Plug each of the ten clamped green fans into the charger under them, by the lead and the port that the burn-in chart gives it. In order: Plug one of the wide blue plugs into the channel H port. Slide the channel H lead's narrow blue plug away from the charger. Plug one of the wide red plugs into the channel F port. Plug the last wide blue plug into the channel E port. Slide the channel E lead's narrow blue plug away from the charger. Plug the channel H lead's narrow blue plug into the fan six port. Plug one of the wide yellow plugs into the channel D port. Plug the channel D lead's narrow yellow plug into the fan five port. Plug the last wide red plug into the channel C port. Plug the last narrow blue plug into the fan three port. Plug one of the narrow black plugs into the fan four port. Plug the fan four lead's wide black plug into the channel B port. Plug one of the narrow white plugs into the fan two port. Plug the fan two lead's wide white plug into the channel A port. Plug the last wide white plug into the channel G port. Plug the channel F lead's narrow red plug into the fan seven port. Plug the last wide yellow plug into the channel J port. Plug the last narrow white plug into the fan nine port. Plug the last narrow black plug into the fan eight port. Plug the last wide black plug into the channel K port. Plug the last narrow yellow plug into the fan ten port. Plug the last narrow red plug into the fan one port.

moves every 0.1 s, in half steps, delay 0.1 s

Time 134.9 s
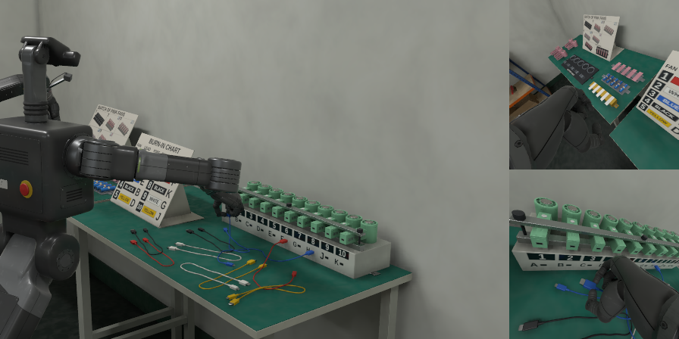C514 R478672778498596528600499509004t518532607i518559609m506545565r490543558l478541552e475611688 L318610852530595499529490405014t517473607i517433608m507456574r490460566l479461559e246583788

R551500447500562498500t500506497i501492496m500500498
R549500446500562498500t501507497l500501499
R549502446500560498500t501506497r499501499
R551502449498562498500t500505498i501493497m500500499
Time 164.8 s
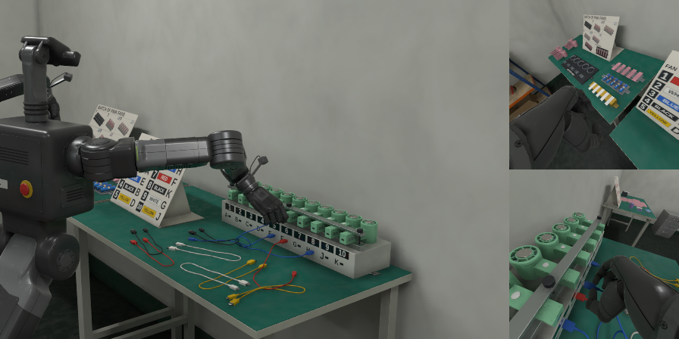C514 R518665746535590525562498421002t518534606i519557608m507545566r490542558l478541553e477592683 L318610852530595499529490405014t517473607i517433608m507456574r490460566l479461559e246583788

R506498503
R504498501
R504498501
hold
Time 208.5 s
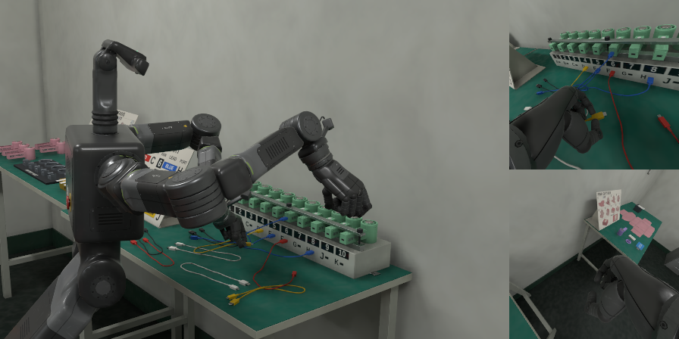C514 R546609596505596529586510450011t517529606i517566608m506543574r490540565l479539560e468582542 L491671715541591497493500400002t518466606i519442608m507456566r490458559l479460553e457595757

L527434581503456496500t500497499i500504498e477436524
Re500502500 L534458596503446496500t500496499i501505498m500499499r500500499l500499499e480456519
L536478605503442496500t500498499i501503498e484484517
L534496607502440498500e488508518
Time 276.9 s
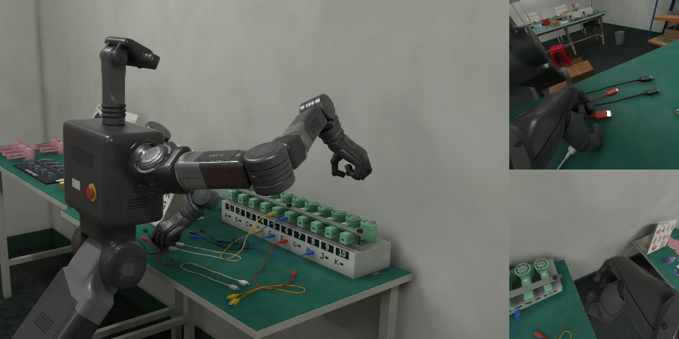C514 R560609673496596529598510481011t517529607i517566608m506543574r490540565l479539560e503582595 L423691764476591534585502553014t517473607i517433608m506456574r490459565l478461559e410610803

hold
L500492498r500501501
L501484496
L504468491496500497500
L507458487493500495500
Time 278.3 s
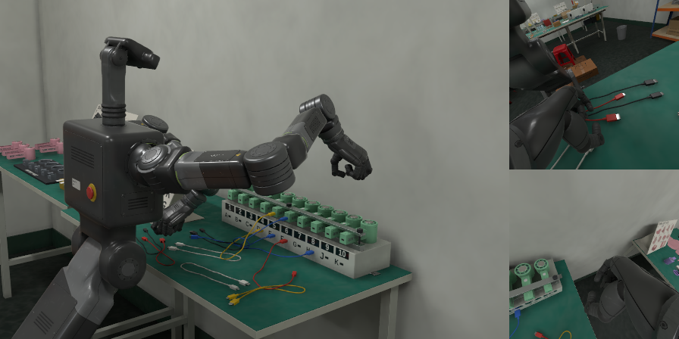C514 R560609673496596529598510481011t517529607i517566608m506543574r490540565l479539560e503582595 L426681760482594529585500553014t517473607i517433608m506456574r490460566l478461559e409604804

L491460506504518501500
L483474513507532504500
L482500517509538504500
L483524515507534504500
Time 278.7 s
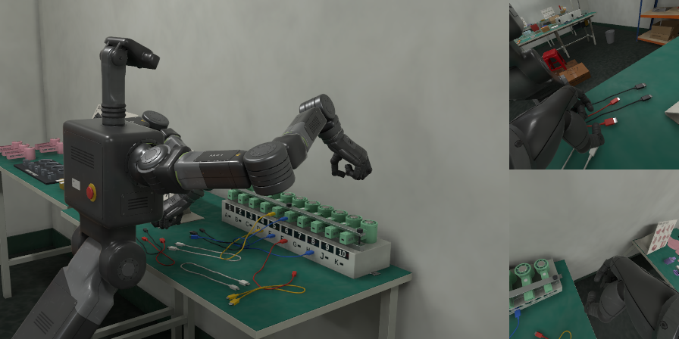C514 R560609673496596529598510481011t517529607i517566608m506543574r490540565l479539560e503582595 L424675763486592536593500537014t517473607i517433608m506456574r490460566l478461559e410600804

L488534510506522503500
L493528505
L498516502
hold
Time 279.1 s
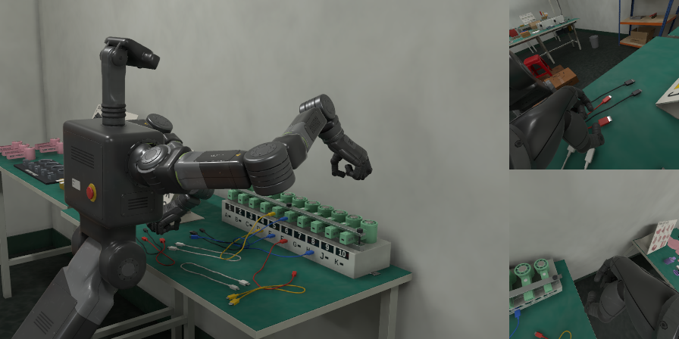C514 R560609673496596529598510481011t517529607i517566608m506543574r490540565l479539560e503582595 L423680764488591539596500528014t517473607i517433608m506456574r490460566l478461559e413603802

hold
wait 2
L497510504
L496522507500498500500
L494536509
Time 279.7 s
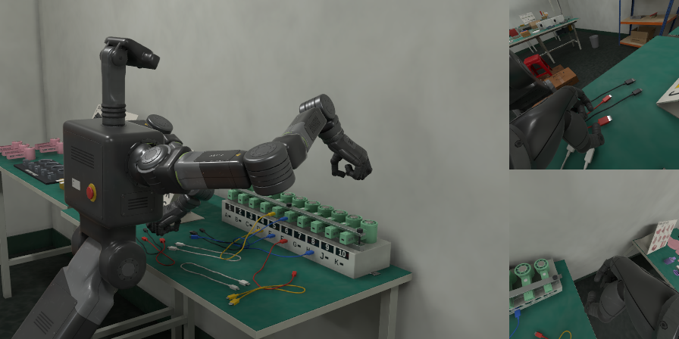C514 R560609673496596529598510481011t517529607i517566608m506543574r490540565l479539560e503582595 L423681764488591539596500528014t517473607i517433608m506456574r490460566l478461559e413604802

L494540509498498498500
L495538507498498498500
L497528506
L497518504
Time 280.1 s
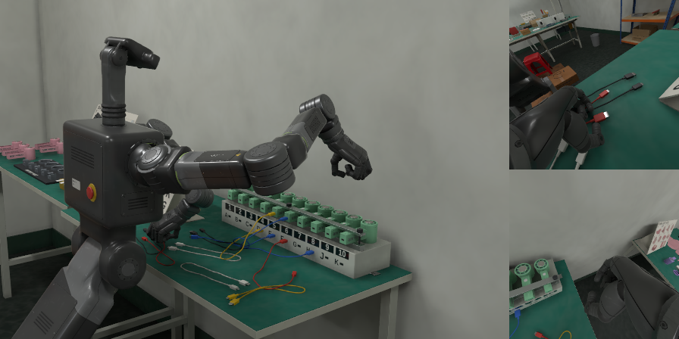C514 R560609673496596529598510481011t517529607i517566608m506543574r490540565l479539560e503582595 L422689766488592538596500529014t517473607i517433608m506456574r490460566l478461559e412608802

L498512502
hold
Li500501500
hold
hold
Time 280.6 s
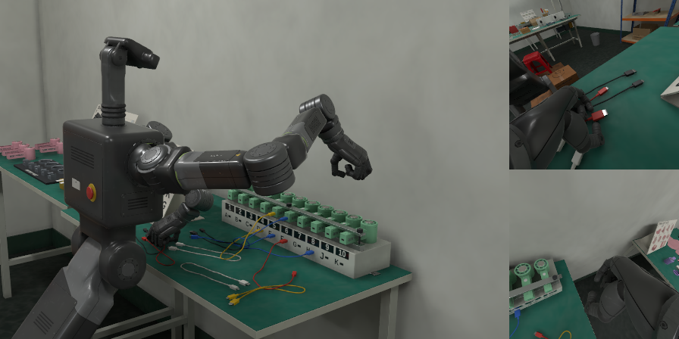C514 R560609673496596529598510481011t517529607i517566608m506543574r490540565l479539560e503582595 L422691766488592538596500530014t518473606i517433608m506456574r490460566l478461559e412609802

Lt500495500i501505500
hold
hold
Li500505500
hold
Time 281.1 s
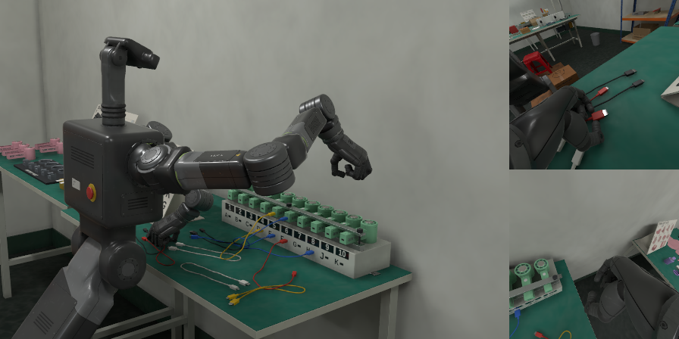C514 R560609673496596529598510481011t517529607i517566608m506543574r490540565l479539560e503582596 L422691766488592538596500530008t518469606i518436607m506456574r490460566l478461559e412609802

Lt499498500i500505500
Lt499498500i500505500
Lt499497500
Lt500499500i500502500
Lt500496498i501505498m500500498r500500498l501500499
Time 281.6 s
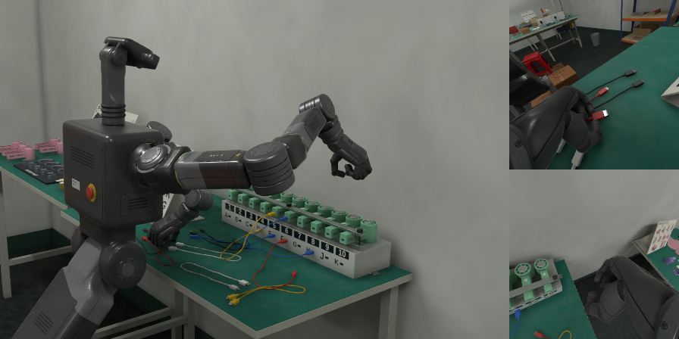C514 R559609673496596529598510481011t517529607i517566608m506543574r490540565l479539560e503582596 L422691766488592538595500530005t518468606i518440608m506456574r490460566l478461559e412609802

Lt500493497i501507496m500500497r500500497l501500497
Lm500500497
Li501507497m500500497r500500497
Lm500500497r500500497l500500498
Lm500500497l500500498
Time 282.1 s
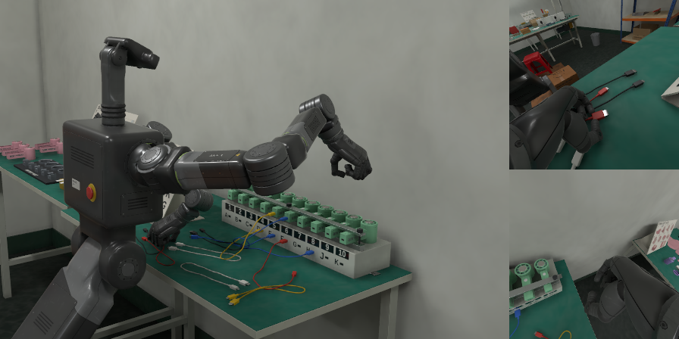C514 R560609673496596529598510481011t517529607i517566608m506543574r490540565l479539560e503582595 L422691766488592538595500530004t518467606i518440607m506456570r491460563l479461556e412609802

Lm500500497r500500497l500499498
hold
Lm500500497r499499497l500499498
L502500502
L502494502
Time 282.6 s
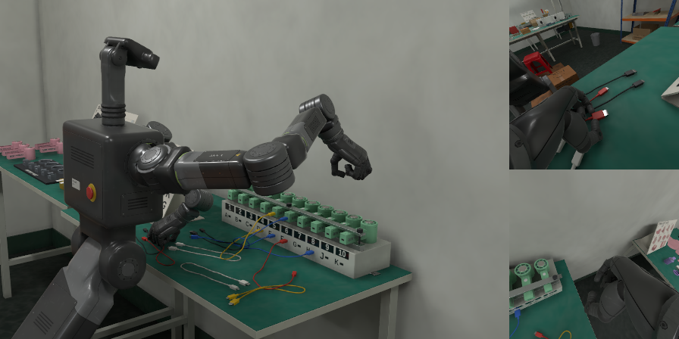C514 R560609673496596529598510481011t517529607i517566608m506543574r490540565l479539560e503582595 L422691766488592538595500530004t518467606i518440607m506456565r490460558l479459553e412609802

L502486502m500499498r500499499l500499498e504486501
L500474500t500495498i501507497
L498464500t500497499i501505498r500499499
L498456500t500498499i500504498m500500501r500499500l501500500
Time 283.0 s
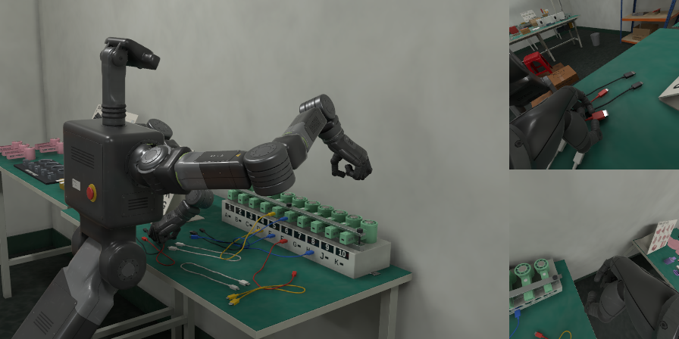C514 R560609673496596529598510481011t517529607i517566608m506543574r490540565l479539560e503582595 L422688766488592538596500530004t518467606i518440608m506455563r490459557l478458551e412607802

L498460502i501504498r500499501l501501501
L498466502m500500502l501501502
L498480502r500500501
L498490500
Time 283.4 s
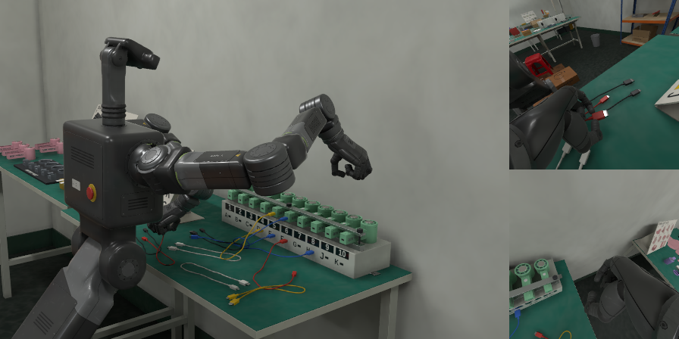C514 R560609673496596529598510481011t517529607i517566608m506543574r490540565l479539560e503582596 L422681766488592538596500530004t517467606i518440608m506455565r490458558l479459552e411603804

hold
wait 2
L500478502500502500500
L509456504500506500500
L545452511500524500500
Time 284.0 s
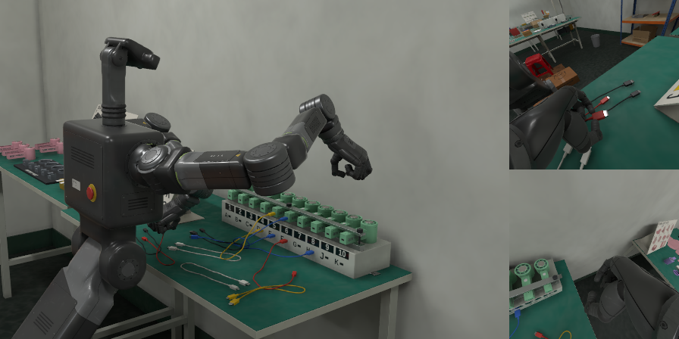C514 R560609673496596529598510481011t517529607i517566608m506543574r490540565l479539560e503582596 L422679766488592538596500529004t517467606i518440608m506455565r490458558l479459553e411602804

L580466518500544502500e553468468
L606482523502556502500e576456448
L613492526502562502500e575460441
L615496527502562500500t501497499e561472447
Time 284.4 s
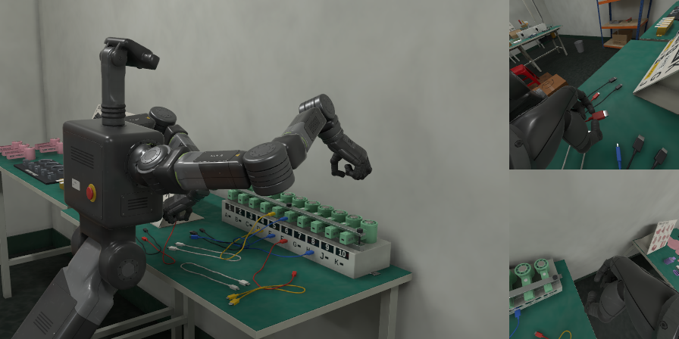C514 R560609673496596529598510481011t517529607i517566608m506543574r490540565l479539560e503582595 L436672769497592540600501506004t517467606i518440608m506455565r490458558l479459553e419595798

L613500526500562500500t501496499i501505498l500500499e550488453
L613498528500562500500t501495498i501506497m500500499r500499499l500499499
L611500528500562500500m500500498r499499498
L611506526502564498500t500494497i501507497l500499499e529506469
